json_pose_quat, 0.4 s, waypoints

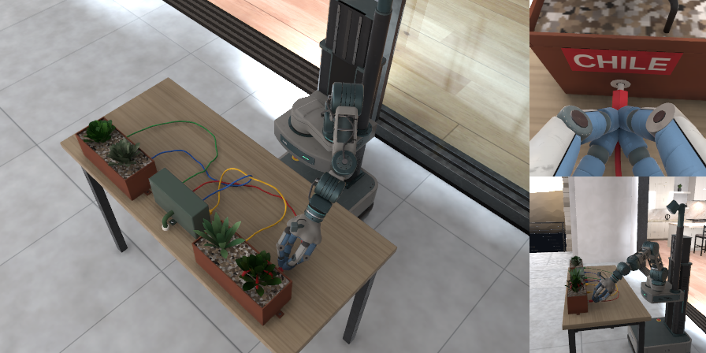R 608 411 54, 70 5 -71, -45 -74 -50, 2, tips 0 -8 159, 10 0 159, 0 13 159, -11 0 160. Camera 1175 915 1415, -43 -45 -78, -72 70 -1
{"arm": {"position": [0.608, 0.411, 0.054], "rotation": [0.158, -0.866, 0.325, -0.346], "gripper": 0.002, "thumb": [0.000, -0.008, 0.159], "index": [0.010, 0.000, 0.159], "middle": [0.000, 0.013, 0.159], "ring": [-0.011, 0.000, 0.160]}}

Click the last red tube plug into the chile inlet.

{"arm": {"position": [0.619, 0.412, 0.054], "rotation": [0.157, -0.867, 0.324, -0.345], "gripper": 0.000, "thumb": [0.000, 0.005, 0.152], "index": [-0.007, 0.000, 0.150], "middle": [0.000, -0.004, 0.150], "ring": [0.008, 0.000, 0.149]}}
